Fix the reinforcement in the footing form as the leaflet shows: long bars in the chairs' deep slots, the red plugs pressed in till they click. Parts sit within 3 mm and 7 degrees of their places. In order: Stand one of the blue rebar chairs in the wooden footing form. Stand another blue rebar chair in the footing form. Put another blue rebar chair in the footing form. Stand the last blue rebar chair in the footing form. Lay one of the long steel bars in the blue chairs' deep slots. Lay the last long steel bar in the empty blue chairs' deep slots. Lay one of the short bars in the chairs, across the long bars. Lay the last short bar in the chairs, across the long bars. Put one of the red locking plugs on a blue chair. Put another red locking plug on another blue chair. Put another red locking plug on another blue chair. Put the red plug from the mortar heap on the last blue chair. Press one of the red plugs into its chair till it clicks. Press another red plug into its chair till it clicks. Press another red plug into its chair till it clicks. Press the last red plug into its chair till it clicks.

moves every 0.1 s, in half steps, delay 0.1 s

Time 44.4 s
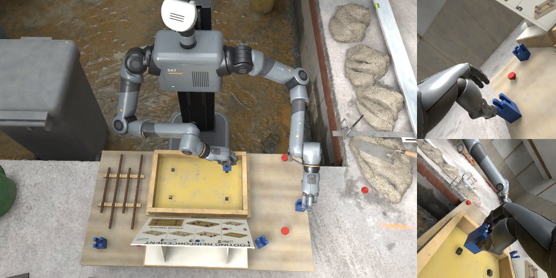C563 R512826388534593483594466500029t516522623i525568624m506568624r486543556e395812431 L595832345509591460516539591058t516490623i527416625m506416624r487459566e592793475

R506532501500498507500e512506504
R506540501501498509500
R504538502
R500532500500500503500
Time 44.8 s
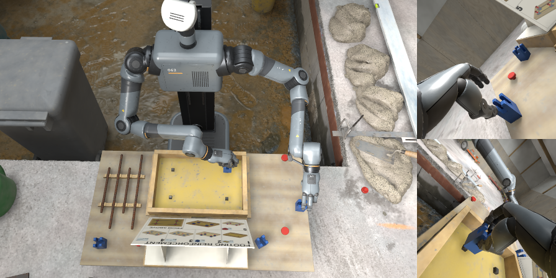C563 R513834388529595484596471501029t516522623i525568624m506568624r486543556e398813431 L595832345509591460516539591058t516490623i527416625m506416624r487459566e592793475

R500524500
R500520500
R500516500
R500514500
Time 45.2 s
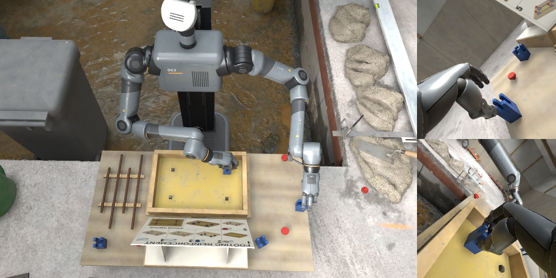C563 R513839388528595484596472501029t516522623i525568624m506568624r486543556e398814432 L595832345509591460516539591058t516490623i527416625m506416624r487459566e592793475

R498510501
R498506501
R500502500
hold
hold
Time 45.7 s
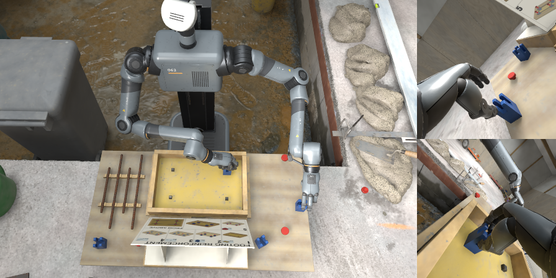C563 R513841388528595484596472501029t516522623i525568624m506568624r486543556e398814433 L595832345509591460516539591058t516490623i527416625m506416624r487459566e592793475

R500500500t502510498i500496499m500496499 L500508500
Rt501500500i500500501m500499500 L500518500
R500498500t500499500i500501500m500501500 L500530500501500502500
Rt500498500i500502500m500502500 L498540501
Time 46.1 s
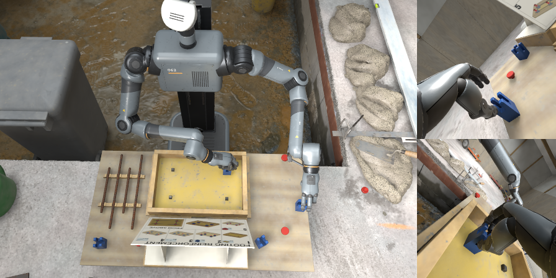C563 R513841388528595484596472501031t517521624i525568625m506568624r486543556e398814433 L595835345508591460516539591058t516490623i527416625m506416624r487459566e591793475

Rt499498500i500502500m500503500 L498546501
Rt500497500i500503500m500503500 L500542500t500496500i500503500m500503500
Rt500491500i501509500m500509500r500498504 L501532502t500491500i499509500m500508500
Rt500485500i501513500m500513501r500497506 L498522501t500487500i499512500m500512500
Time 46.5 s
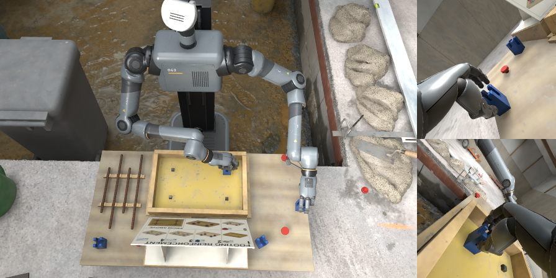C563 R513841388528595484596472501036t517519624i526571625m506572624r486543556e398814433 L595844345508591460515538591055t517489623i527418625m506417624r487459566e589797474

Rt500485499m500511500r500498507 L500512500t500488500i499512500m500512500
Rt500487499i501507500r500499506 Lt500490500i499511500m500512500
R500488500t500499500r500500504 Lt501498500i500501500m500500499
R500474500t500504501m500501500r500500503 Lt501490498i500503499m500502498r500500498
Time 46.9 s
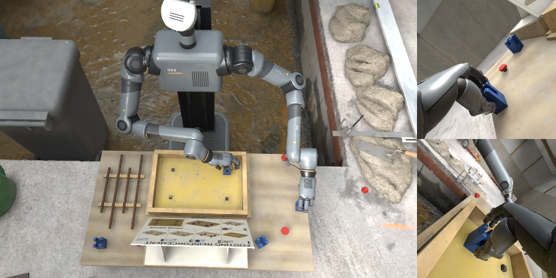C563 R513840388528595484596472501063t517504623i527583625m506583624r487540564e398814433 L595846345508591460515538591037t516482624i526428625m506427625r487459566e589798473

R500452500 Lt502482496i500506498m500505497r500500497
R496436498500502500500 Lt502481496i499508498m500507498
R472434488500508500500t500502500 Lt502480496i499512498m500511498r500500497
R445444478500514500500 Lr500500497
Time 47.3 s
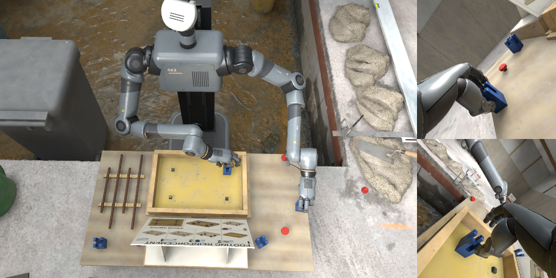C563 R512829387528595483596472500059t517508624i527584625m506584624r487540566e398812430 L595846345508591460515538591036t517479623i526427625m506426624r487459564e589798473

R422468469499522498500
R409490461499526498500 L498500501r500500497
R405500459499526498500 L500488500
R402502459499526498500 L500472500
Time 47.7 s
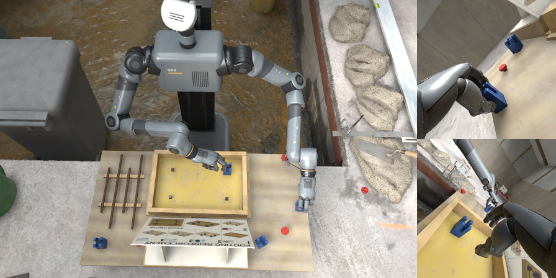C563 R494823380526594478594471484058t517509624i527584625m506584624r487540566e387811434 L595846345508592460515538591035t516480624i526428625m506428624r487459560e589798474

R402502459499528498500e451502549 L500446500t502479495i499509498m500508498r500499498
R401500460499528498500e456500548 L498424501
R402500462499528498500 L487408502502498499500
R404500460499528498500 L468406503r500499498
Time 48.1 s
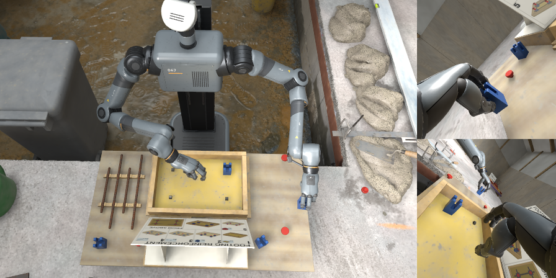C563 R473823371522594472588469466058t517509624i527584625m506584624r487540566e376811444 L595833345508591460515538591035t516480624i526428625m506428624r487458558e591794475

R404500460499526498500 L436434506500498500500
R402500459498526501500 L409462510500498500500
R402502459498528501500 L393484512500496500500
R404500458499528498500 L390494511500496500500
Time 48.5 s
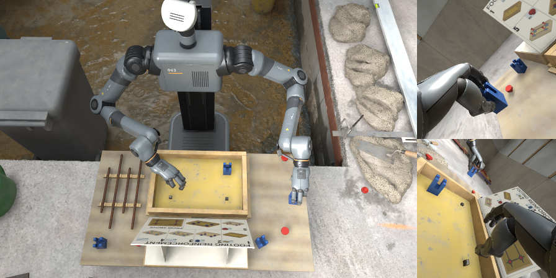C563 R452823362517593468580468449058t517509624i527584625m506584624r487540566e368808453 L580821347509592461513538592035t516480624i526428625m506428624r486458556e591795476

R402502459499528498500 L389500512500496500500
R402500459497528500500 L389500512498496501500
R404500458497528500500e492500520 L389500512498496501500
R406500456499528498500e498502514 L390500514
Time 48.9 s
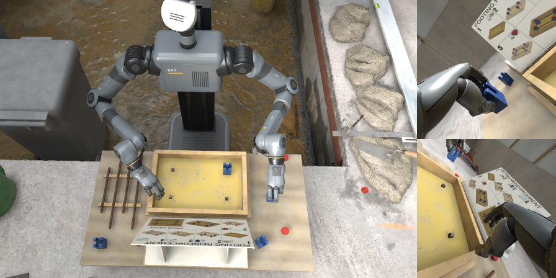C563 R431823353511593464567466434058t517509624i527584625m506584624r487540566e363806459 L556821349510591461510538592035t516480624i526428625m506428624r486458556e583806474

R407502451499528498500 L389500512500498500500
R409500447497528500500 L390500511500496500500
R415500442498528501500 L392500513500496500500
R419500437500528500500 L394502513501496502500
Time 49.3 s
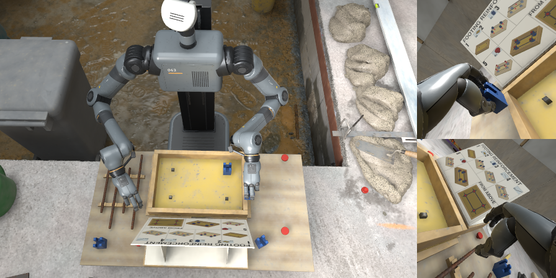C563 R410823342505592461551464422058t517509624i527584625m506584624r487540566e363806461 L532821352512591461507538592035t516480624i526428625m506428624r486458556e573815467

R422500430499528498500 L405512511
R426500427497528500500 L424524507
R429500423497526500500 L455530505500500500500e478512493
R432498421497526500500 L482528503e494504502
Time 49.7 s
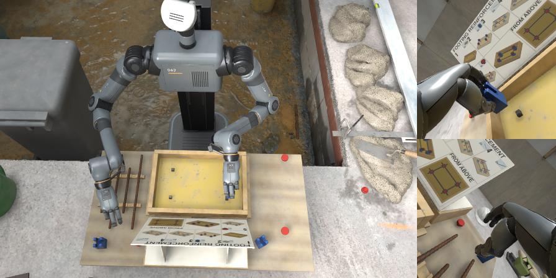C563 R393824327498592461533464413058t517509624i527584625m506584624r487540566e366806453 L513824354512592462506538592035t516480624i526428625m506428624r486458556e562821461

R435500421497528500500 L497520502
R437504425497528500500
R445516436498522501500 L500502500
R457528450498516501500
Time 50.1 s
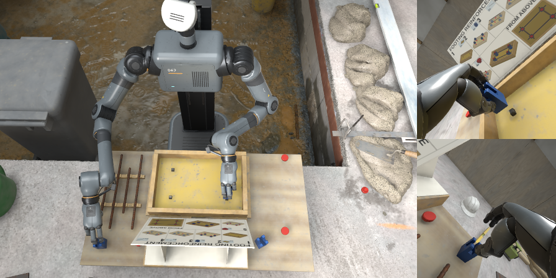C563 R378824310491592461515462409058t517509624i527584625m506584624r487540566e372805440 L512828354512591461506538592035t516480624i526428625m506428624r486458556e561822461

R476532470498510501500
R492528489
R500516497498502501500 L501498502500498500500
R501506502
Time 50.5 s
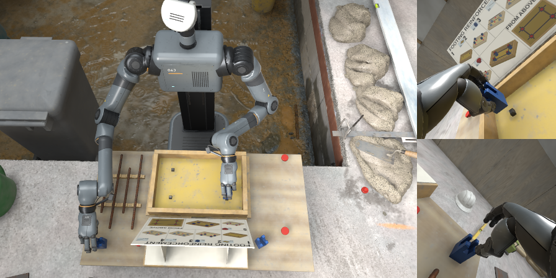C563 R373831305489592461510462408058t517509624i527584625m506584624r487540566e377804434 L512828354512592462506538592035t516480624i526428625m506428624r486458556e561822461

R501502502
hold
hold
hold
L499508498502500499500
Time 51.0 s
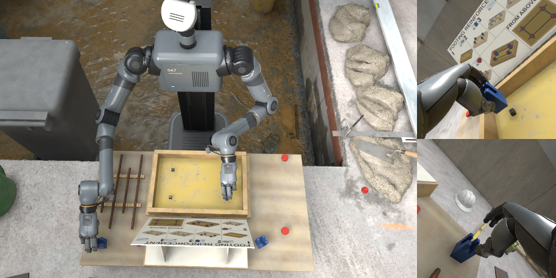C563 R373831305488591461509462408058t517509624i527584625m506584624r487540566e378804434 L512828354512592462505538592035t516480624i526428625m506428624r486458556e561822461

L500520497504500499500
L499534496506500498500
L499544496506500498500
L498540497
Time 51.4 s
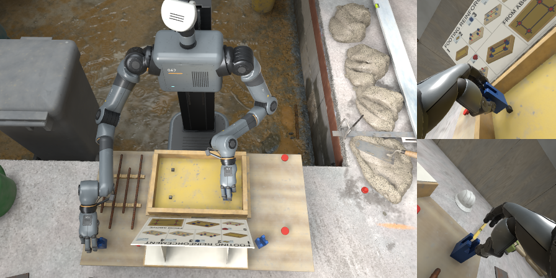C563 R373831305488591461509462408058t517509624i527584625m506584624r487540566e378804434 L512833354514593465505535594035t516480624i526428625m506428624r486458556e561823461

L500532500
L498524501
L498522501
L500518500
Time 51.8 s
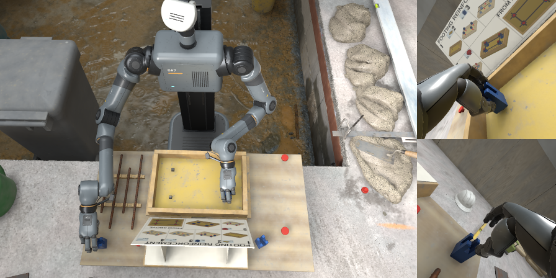C563 R373831305488591461509462408058t517509624i527584625m506584624r487540566e378804434 L511840353514593466505534594035t516480624i526428625m506428624r486458556e560823463

L501516502
L501510502
L500504500
hold
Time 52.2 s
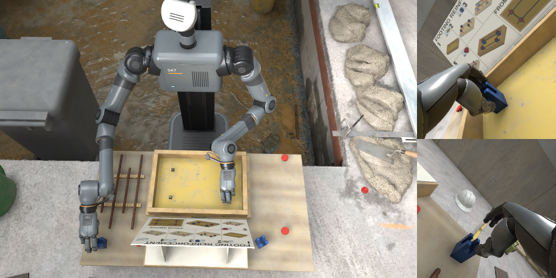C563 R373831305488591461509462408058t517509624i527584625m506584624r487540566e378804434 L511843354514593465506534594035t516480624i526428625m506427625r486458556e559824464

hold
R500510500 Lt501490498i500505499m500504499
R501520502 Lt500501500i500501500m500501500
R500534503 L500500500i500499500m500499500
R500542503 Lt500501500i500498500m500498500
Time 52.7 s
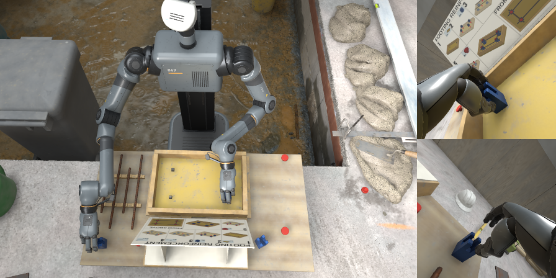C563 R373833305488591461509462408058t517509624i527584625m506584624r487540566e378805435 L511843354514593465505534594037t516481624i526428625m506427625r486458556e559824464

R501546502 Lt500501500i500497500m500498500
R501544502t500502500i500497500m500497500 L500498500t500502500i500497500m500497500
R501536502t500508500i499492500m500492500 L500488500t501508500i501492500m500492500r500501504
R501524502t500511500i499488500m500488500 L500474500t501507500m500493500r500502506
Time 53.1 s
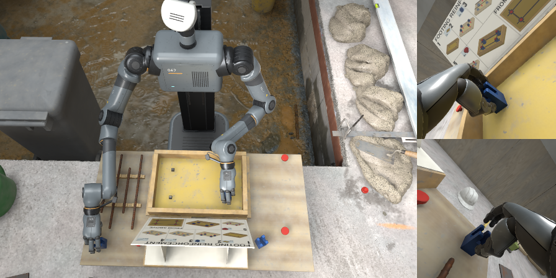C563 R373843305488591461509462408058t517510624i527584625m506584624r487540566e380807435 L511843354514593466505534594041t516483624i526425625m506424625r486458556e559824464

R500512500t500511500i499488500m500488500 L500454500t501505500r500502508e509492481
Rt500510500i499488500m500488500 L504436499t500500499i500499500m500500499
Rt500499500i500499500m500499500 L520428493500496503500t500499500m500501500r500500504
Rt501507499i500498499m500498499r500500499 L540432484499492506500
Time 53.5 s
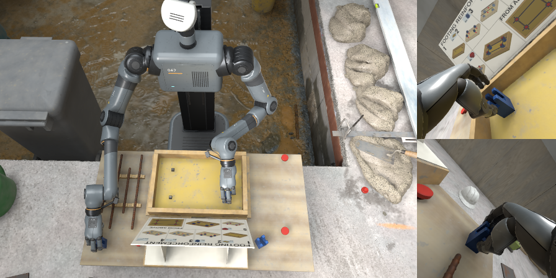C563 R374846305488591461509462408038t517518624i526572625m506572625r487540566e382808435 L512834353514593465505534594054t517489624i527418625m506418625r487460564e561822461

Rt502516496i500495498m500496497r500500497 L568458474500488510500r500500502
Rt502521495i499491498m500492497 L588486465498486511500
Rt501519496r500500497 L599500460496484512500
R500500500499500498500t501519496i499488498m500489497r500500497 L595500455496482515500e516490501
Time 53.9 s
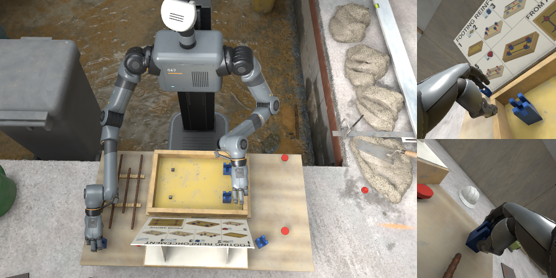C563 R373846305488591461509462408036t517520623i526572625m506573624r487540564e381808435 L525824348510593466496535594053t517488624i527419625m506419625r487460566e564821459

L586500444496480515500e507490483
R498498501r500500497 L574500431496478515500e495492462
R500488500t502520496i499490498r500500497 L553500416496480515500
R499474498 L532500404496480515500
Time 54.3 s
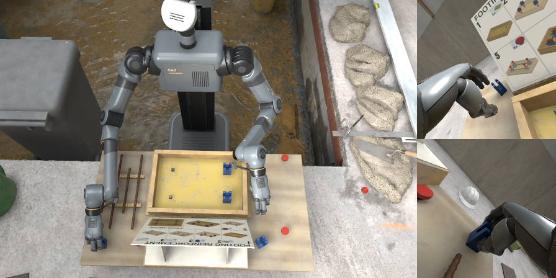C563 R374846305489591461509461408036t516519624i526571625m506572624r487540561e381808435 L544824336504593464478536591053t517488624i527419625m506419625r487460567e565819456

R499450498r500501498 L515500399496480512500
R501430502 L501502401496482512500
R507410507 L495510413495486511500
R515406518m500491498r500501499 L495520430496488508500
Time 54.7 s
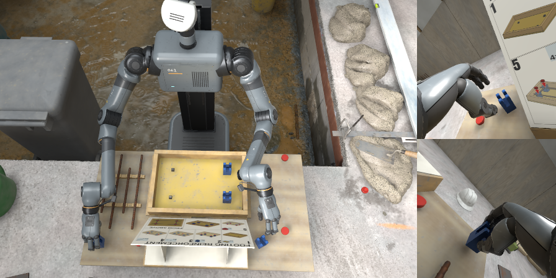C563 R374836305489591461509461408036t516519624i526571625m506571624r487541558e379806435 L548825315499593463462534586052t517488624i527419625m506419625r487460567e557815439

R539428541500502500500 L496524459
R559460563 L496524483498498501500
R571480577502502499500 L498516497
R574494580502502499500 L498508501
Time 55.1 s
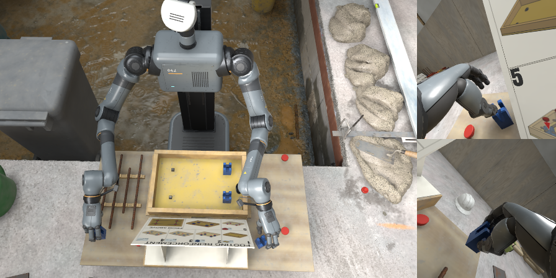C563 R381821314488591461508461408036t516519624i526571625m506571625r487542557e375808441 L548830305498592462456533583052t517488624i527419625m506419625r487460567e551813431

R573502579500504500500
R575502579
R581502577502502499500
R585502572502504499500
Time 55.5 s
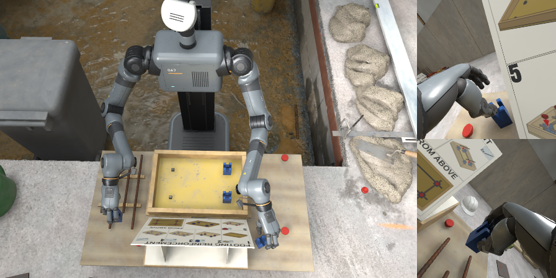C563 R397820331487591461506461408036t516519624i526571625m506571625r487542557e378816453 L548831305498592462456534583052t517488624i527419625m506419625r487460567e551814431

R589502564
R594500556501502502500e532522517
R598500548501504502500e536518506
R602500543e545520498
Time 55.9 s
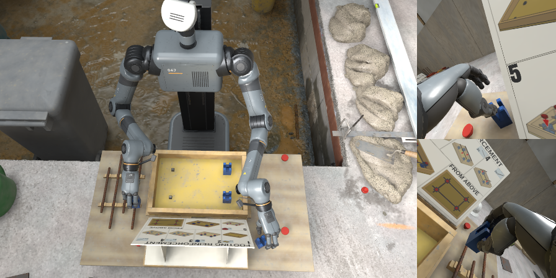C563 R415820345486591461504461408036t516519624i526571625m506571625r487542557e384822459 L548831305498592461456534583052t517488624i527419625m506419625r487460567e551814431

R603500538500502500500e550518491 L500500500
R599504533500502500500t503521495m500491497r500501499e551516489
R586512528502502499500e544512493
R568524523502502499500e534510500
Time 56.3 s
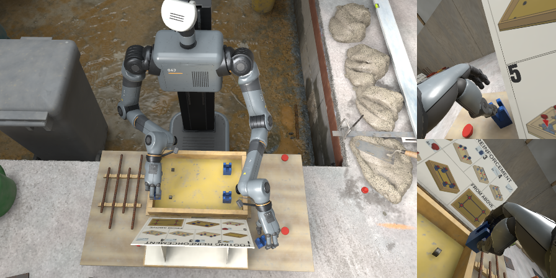C563 R437821353485591462501461408036t516519624i526571625m506571625r486542557e395826458 L548831305498592461456534583052t517488624i527419625m506419625r487460567e551813431

R541528513
R519528506
R504518502
R500510500
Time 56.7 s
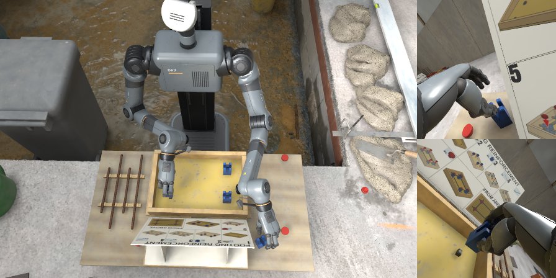C563 R447826357485591462500462408035t517519624i526571625m506571624r486543556e400828459 L548831305498592461456534583052t517488624i527419625m506419625r487460567e551813431

hold
hold
hold
R497508500503500500500
R498520497
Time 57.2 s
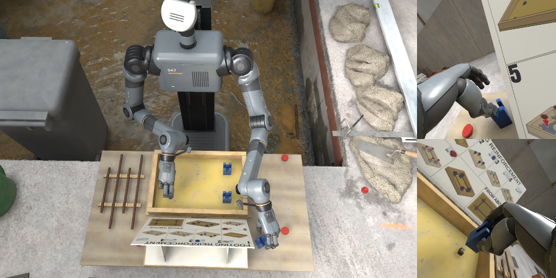C563 R447827357485591462500462408035t517519624i526571625m506571624r486543556e399828460 L548831305498592461456534583052t517488624i527419625m506419625r487460567e551813431

R498534494506498501500
R498542494508496501500
R498542497
R497534500
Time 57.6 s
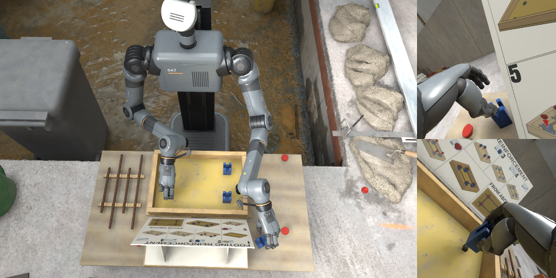C563 R446834356485593466502466406035t517519624i526571625m506571624r486543556e399828460 L548831305498592461456534583052t517488624i527419625m506419625r487460567e551813431

R500526500
R501520502
R501518502
R500514500
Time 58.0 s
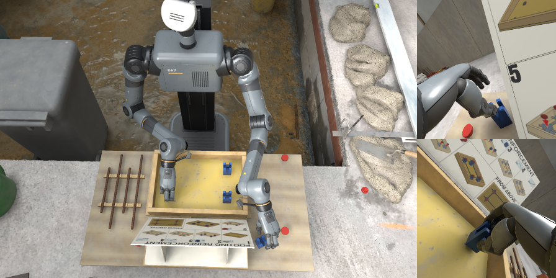C563 R446840356485593467502467406035t517519624i526571625m506571624r486543556e399828462 L548831305498592461456534583052t517488624i527419625m506419625r487460567e551813431

R500510500
R500506500
hold
hold
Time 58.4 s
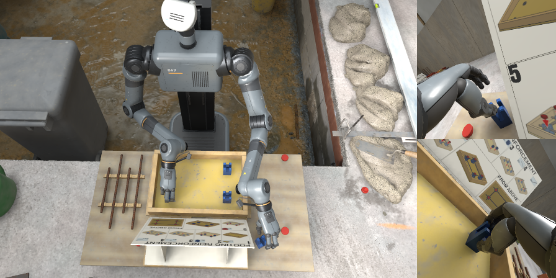C563 R446842355485593466502466406035t517519624i526571625m506571624r486543556e399828463 L548831305498592461456534583052t517488624i527419625m506419625r487460567e551813431

Rt501516497i500493498m500493498 L500510500500498500500
R500502500t500505499i500497499m500498499 L500520503
Rt500499500i500501500m500501500 L500532503
R500498500t500499500i500501500m500501500 L500540503498500501500
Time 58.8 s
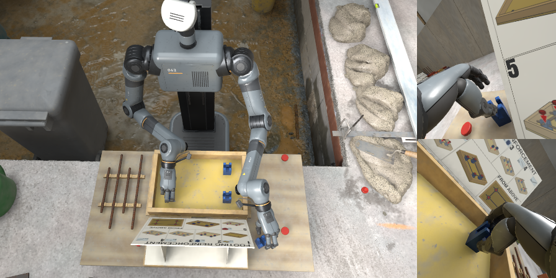C563 R446843355485593467502466406037t517519624i526572624m506572624r486543556e399828463 L548833305498592461455534583052t517488624i527419625m506419625r487460567e551814432

R500488500t500498500i500502500m500502500 L500546503e499506508
R500472500t500498500i500502500m500502500 L500544503t500497500i500503500m500503500e499504506
R500446500t500495500i501506500m500505500r500499502e499496478 L500534500t500492500i499508500m500509500
R498428501t500504500i500497500m500497500r500497510e498494472 L500524500t500488500i499512500m500512500
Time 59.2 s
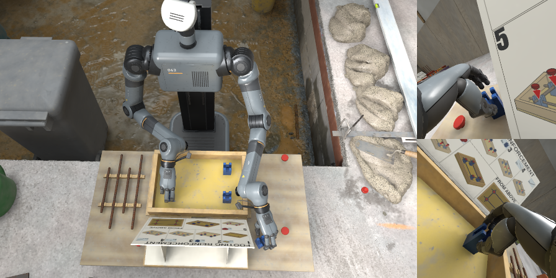C563 R446838355485593467502467406042t517516624i526574625m506574624r486543556e399828462 L548843306498592461455534583050t517487624i527420625m506420625r487460567e550815434

R482430503503490500500t500507500m500495500 L500512500t500489500i499512500m500512500
R466440504504480499500t500512500m500495500 Lt500490500i499506500m500506500
R453464506503470498500t500506500i500495500m500495500r500500503 Lt500498499i500503499m500501499
R447488508503464498500t500505500i500495500m500495500 Lt501491498i500506498m500504498r500500498
